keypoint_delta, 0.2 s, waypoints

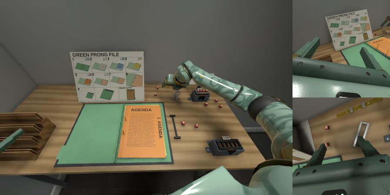R 149 450 529, -14 85 51, 99 17 -2, 86. L -453 313 189, 33 7 94, 88 35 -33, 110. Base. Head -22 46. Camera 546, 0 72 70, 100 0 0

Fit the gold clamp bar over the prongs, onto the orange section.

R509518540514514494516494499 L500500500 B500500500
